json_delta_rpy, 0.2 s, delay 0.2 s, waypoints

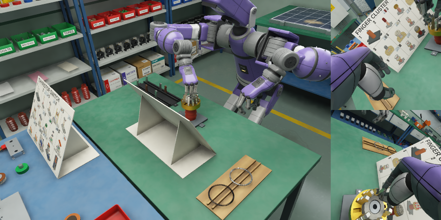R 475 32 163, 1 2 -100, 50 86 2, 2, tips 16 35 124, 16 58 125, 7 45 63, -10 43 56. L 439 305 204, 1 0 -100, -90 43 -1, 33, tips 15 -22 124, 24 -71 125, 6 -71 125, -10 -40 66. Base. Camera 1175 740 794, -49 -65 -58, -76 64 -7

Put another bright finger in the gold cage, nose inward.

{"right": {"position": {"x": -0.2, "y": 0.0, "z": -6.9}, "rotation": {"roll": 0.1, "pitch": 0.5, "yaw": -0.5}, "grip": 0.03, "thumb": {"thumb_x": 0.0, "thumb_y": -1.1, "thumb_z": 0.1}, "index": {"index_x": 0.0, "index_y": 1.0, "index_z": 0.0}, "middle": {"middle_x": 0.0, "middle_y": 0.1, "middle_z": 0.0}, "ring": {"ring_x": 0.0, "ring_y": 0.1, "ring_z": 0.0}}, "left": {"position": {"x": -0.1, "y": 0.5, "z": -0.4}, "thumb": {"thumb_x": -0.1, "thumb_y": 0.0, "thumb_z": 0.0}, "index": {"index_x": 0.1, "index_y": -0.5, "index_z": 0.0}, "middle": {"middle_x": -0.2, "middle_y": -1.2, "middle_z": 0.1}, "ring": {"ring_x": 0.0, "ring_y": 0.0, "ring_z": 0.1}}, "base": {"forward": 0.4, "left": 0.2, "turn_left": 0.0}}
